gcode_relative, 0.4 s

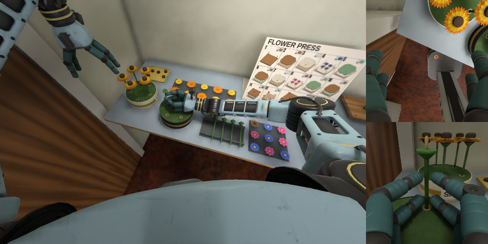R 520 4 99, 36 93 0, 93 -36 2, 9, tips 18 -13 131, 19 13 131, -19 12 131, -19 -13 131. L 531 233 279, 0 0 -100, 0 -100 0, 112, tips 19 66 131, 19 -66 131, -19 -66 131, -19 66 131. Base. Camera 121 -9 550, 50 -7 -86, -14 -99 0

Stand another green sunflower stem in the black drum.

T1 G91 G1 X-10.1 Y-30.9 Z3.4 A-7.8 B6.5 C-6.8 S18.9
T1 M100 (ring) 0.0 1.3 1.0
